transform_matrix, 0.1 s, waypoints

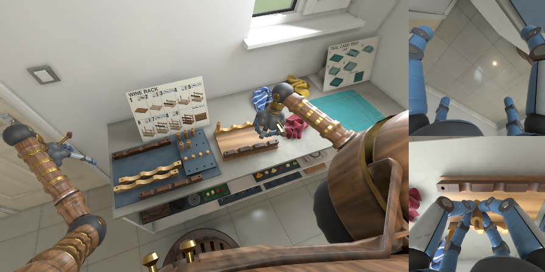R 537 -487 137, 0 0 -100, 74 68 0, 15, tips 0 -17 178, 16 1 178, -1 17 178, -17 -1 178. L 638 479 125, 0 0 -100, 0 -100 0, 195, tips 0 110 179, 110 0 179, 0 -110 179, -110 0 179. Base. Head -18 56. Camera 104 -23 941, 53 -17 -83, -30 -95 0
right matrix: -0.677 0.736 -0.002 0.537 0.736 0.677 0.002 -0.487 0.003 0.000 -1.000 0.137; gripper: 0.015; thumb: 0.000 -0.017 0.178; index: 0.016 0.001 0.178; middle: -0.001 0.017 0.178; ring: -0.017 -0.001 0.178
left matrix: 1.000 -0.001 -0.002 0.638 -0.001 -1.000 0.000 0.479 -0.002 0.000 -1.000 0.125; gripper: 0.195; thumb: 0.000 0.110 0.179; index: 0.110 0.000 0.179; middle: 0.000 -0.110 0.179; ring: -0.110 0.000 0.179
base: 0.000 0.000 0.000
head: -0.307 0.979

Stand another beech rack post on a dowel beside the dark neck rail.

right matrix: -0.670 0.743 0.005 0.523 0.743 0.670 0.001 -0.535 -0.002 0.005 -1.000 0.137; gripper: 0.000; thumb: 0.000 -0.002 0.169; index: -0.008 -0.001 0.163; middle: 0.000 -0.005 0.165; ring: 0.007 0.001 0.163
left matrix: 1.000 0.000 -0.001 0.638 0.000 -1.000 0.000 0.479 -0.001 0.000 -1.000 0.125
base: 0.000 0.001 0.000
